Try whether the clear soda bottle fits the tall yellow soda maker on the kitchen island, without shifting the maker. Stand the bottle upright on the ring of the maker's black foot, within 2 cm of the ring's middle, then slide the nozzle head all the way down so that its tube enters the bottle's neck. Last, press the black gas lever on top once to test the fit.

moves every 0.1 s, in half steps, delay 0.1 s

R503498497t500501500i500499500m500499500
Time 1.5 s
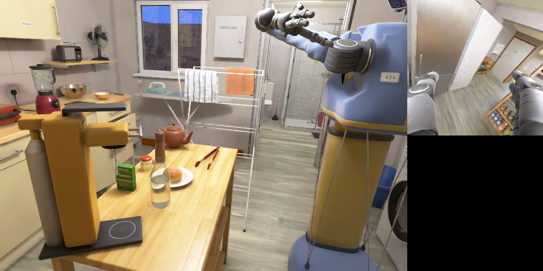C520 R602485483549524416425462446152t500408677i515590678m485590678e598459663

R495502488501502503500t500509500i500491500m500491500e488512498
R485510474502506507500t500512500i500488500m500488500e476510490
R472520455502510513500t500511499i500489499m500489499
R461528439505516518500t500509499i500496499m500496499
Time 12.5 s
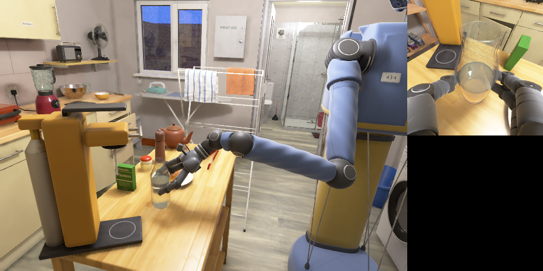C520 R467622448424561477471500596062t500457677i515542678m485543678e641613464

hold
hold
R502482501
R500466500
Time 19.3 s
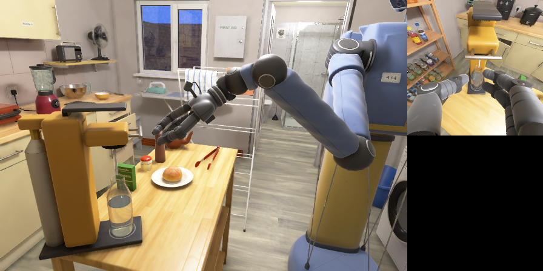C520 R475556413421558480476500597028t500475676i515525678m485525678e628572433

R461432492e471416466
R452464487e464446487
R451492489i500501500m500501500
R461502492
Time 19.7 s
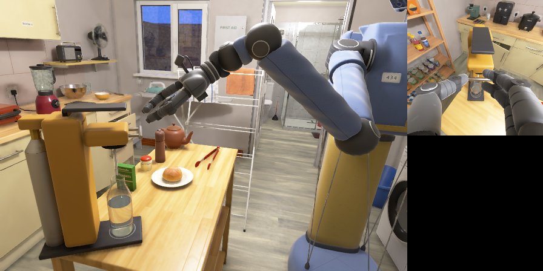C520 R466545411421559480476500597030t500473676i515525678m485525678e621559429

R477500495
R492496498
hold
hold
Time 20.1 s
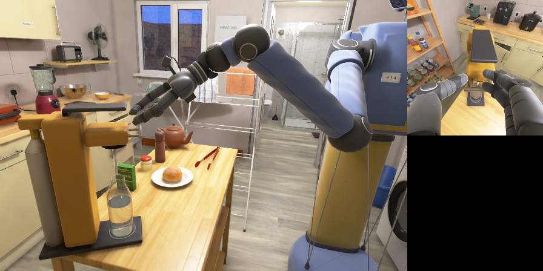C520 R461546409421559480476500597031t500473676i515526678m485526678e619559429

hold
hold
hold
R497508503
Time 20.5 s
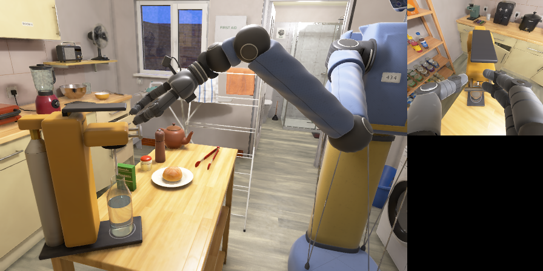C520 R461546409421558480476500597031t500473676i515526678m485526678e619559429

R495518503
R496526501
R500530500
R504538501
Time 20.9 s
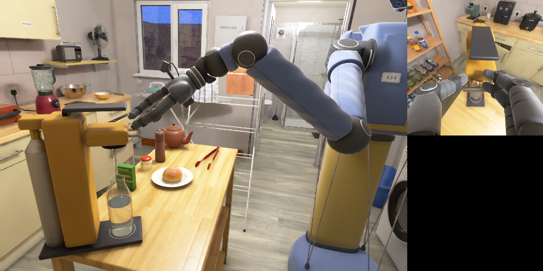C520 R460551409421558480476500597031t500473676i515526678m485526678e620562431

R504550501
R504554501
R503550503
R503548503
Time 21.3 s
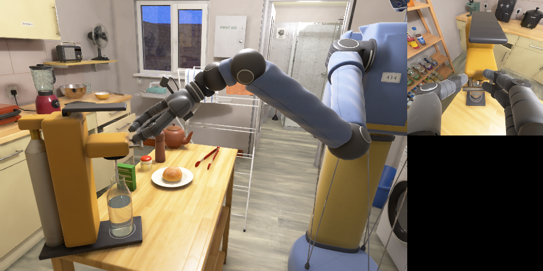C520 R460562409421558480476500597031t500473676i515526678m485526678e623569433

R506546502
R506542502
R503532503
R501524503
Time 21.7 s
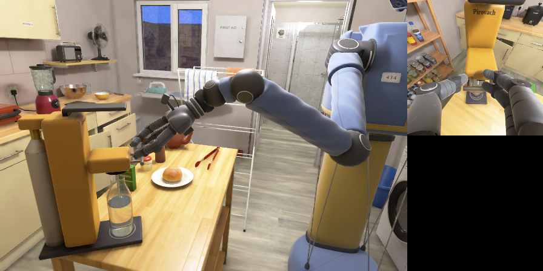C520 R460572409421558480476500597031t500473676i515526678m485526678e626575435

R502518501
R504516501
R503512503
R503504503
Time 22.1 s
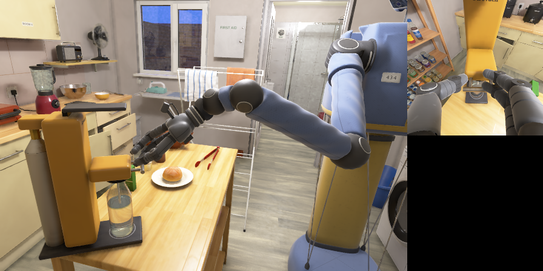C520 R460577409421558480476500597030t500473676i515526678m485526678e627577436

R504502501
hold
hold
R506482502m500501501
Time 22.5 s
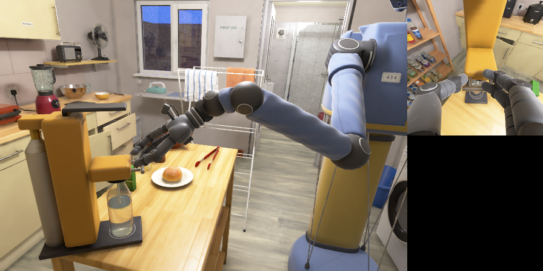C520 R460577409421558480476500597030t500473676i515526678m485525678e627578436

R506460502
R508426502
R509404505
R511390506e466444481
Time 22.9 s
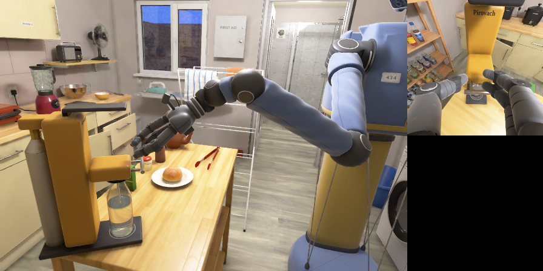C520 R461564409421558480476500597031t500473676i515526678m485526679e625571433

R511386506
R510384503
R510386503
R504394501e480410471
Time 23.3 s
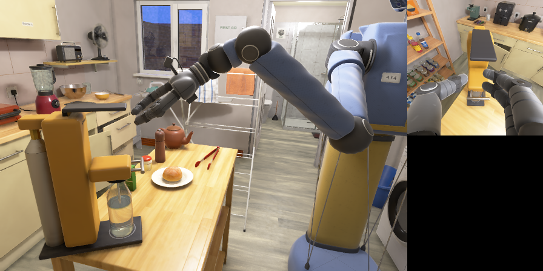C520 R463540410421558480476500597031t500473676i515526678m485526679e619556428

R494408498e489404469
R474434490e475424486
R451462482e456454505
R442488479e454474513
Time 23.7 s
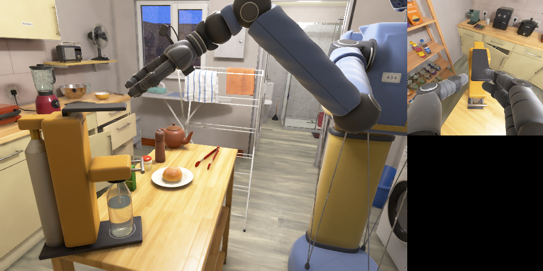C520 R456526407421558481476500597031t500473676i515526678m485526679e614539424

R445504480
R463512486
R479518493
R497520497
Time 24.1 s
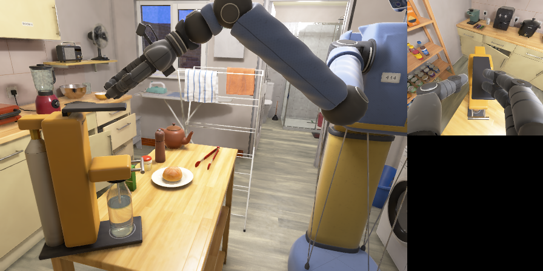C520 R447530404421559481476500597031t500473676i515526678m485526679e608537426

R504520501
R504520501
R501518503
R501510503m500500499
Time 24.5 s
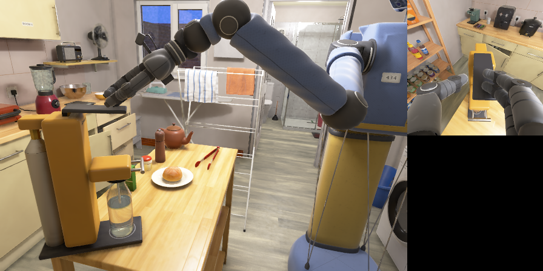C520 R447534404421558480476500597030t500473676i515526678m485526678e609540427

hold
hold
Rm500501501
R504502501
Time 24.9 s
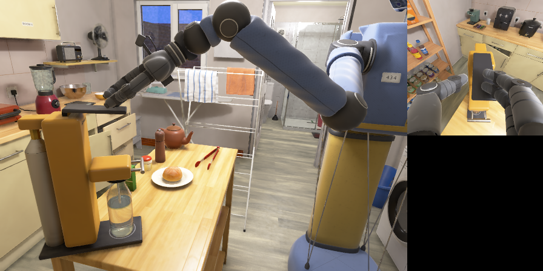C520 R446534404421558481476500597030t500473676i515526678m485525677e609541427

R504488501
R508470502t500495500i500505500m500506501
R525446508t500487500i500513500m500516501
R548436515t500479500i500521500m500524500
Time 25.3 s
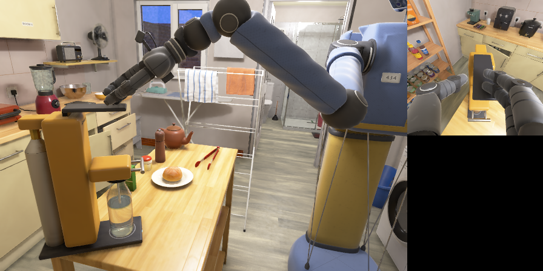C520 R448529404421558480476500597040t500468677i515530678m485531678e609538426

R567442519t500475500i500525500m500526500
R576456520m500517499e543484478
R568470517e555472471
R556476516e555464471
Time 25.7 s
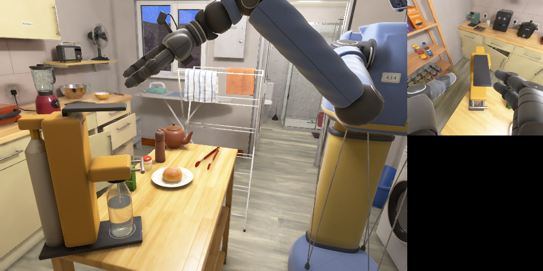C520 R462520408421558480476501597088t500444677i515554678m485555678e620533421

R540482513e540468479
R527488509e528474486
R515492505e515486492
hold
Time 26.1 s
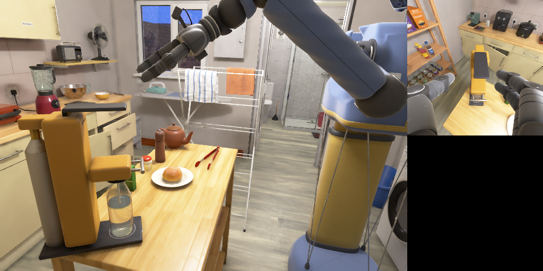C520 R468518409421558480476501597090t500443677i515555678m485556678e627527417

hold
hold
hold
hold
R505494504
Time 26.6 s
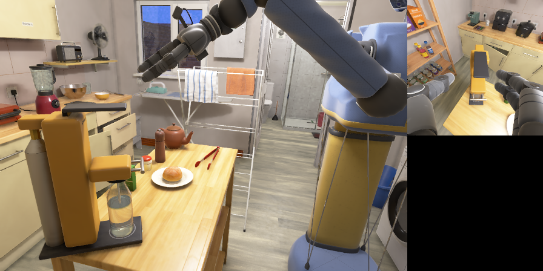C520 R468518409421558480476500597090t500443677i515555678m485556678e627527417

hold
R503494503
hold
hold
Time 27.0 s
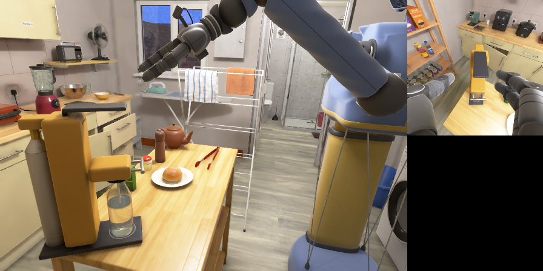C520 R468517409421558480476500597090t500443677i515555678m485556678e627526417

hold
hold
hold
hold
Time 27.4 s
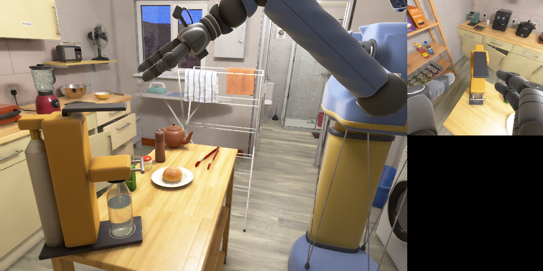C520 R468517409421558480476500597090t500443677i515555678m485556678e627526417

hold
hold
hold
hold
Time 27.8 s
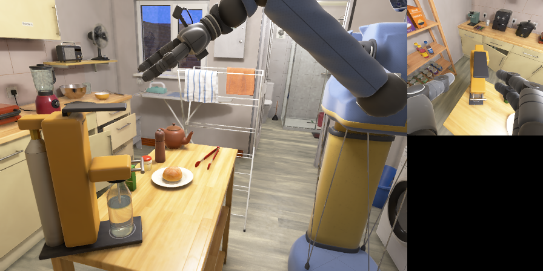C520 R468517409421558480476500597090t500443677i515555678m485556678e627526417

done
